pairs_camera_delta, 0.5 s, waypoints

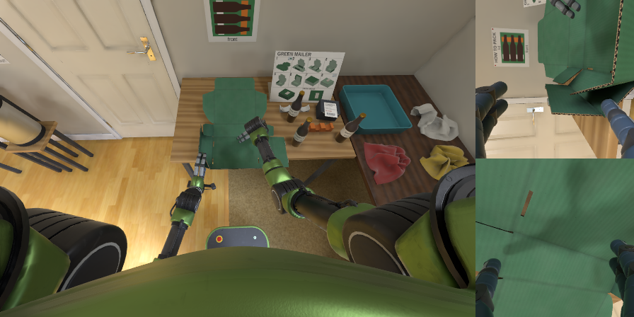R 71 -141 1019, -29 15 95, -82 47 -32, 126, tips 0 -75 146, 12 73 147, -12 74 147. L -167 25 849, 11 -82 56, -9 56 83, 113, tips 0 66 146, 12 -64 147, -12 -65 147. Base. Camera 912, 2 -45 -89

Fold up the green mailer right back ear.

R: position x=+51 y=-57 z=+21 rotation rx=-2.6 ry=-4.9 rz=-3.1 thumb thumb_x=+0 thumb_y=+1 thumb_z=+0 index index_x=+0 index_y=+0 index_z=+0 middle middle_x=+0 middle_y=+0 middle_z=+0 | L: position x=+55 y=-56 z=-8 rotation rx=-2.2 ry=-14.3 rz=+33.4 grip=+13 thumb thumb_x=+0 thumb_y=+9 thumb_z=-1 index index_x=+0 index_y=-9 index_z=+0 middle middle_x=+0 middle_y=-9 middle_z=+0 | base forward=+0 left=+0 turn_left=+0.0
